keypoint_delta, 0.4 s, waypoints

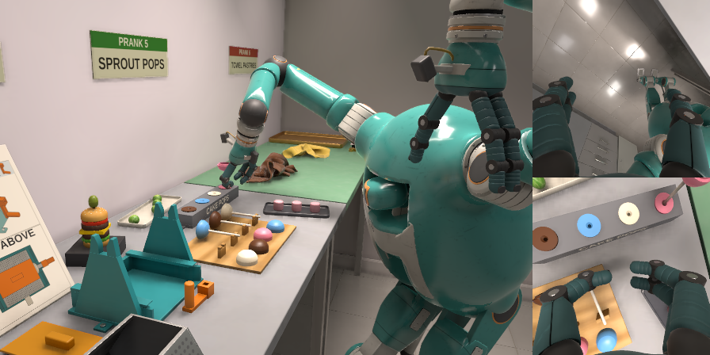R -81 336 1191, -22 90 36, 58 -18 79, 22, tips 0 -20 130, 12 19 131, -12 19 131. L 242 117 533, 0 100 0, -35 0 94, 126, tips 0 75 145, 12 -74 147, -12 -74 147. Base. Camera 1283, 1 26 97, 100 -3 0

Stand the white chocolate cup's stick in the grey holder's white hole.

R479495489571518422554527432t500499500i500500500m500500500 L500500500 B500500500
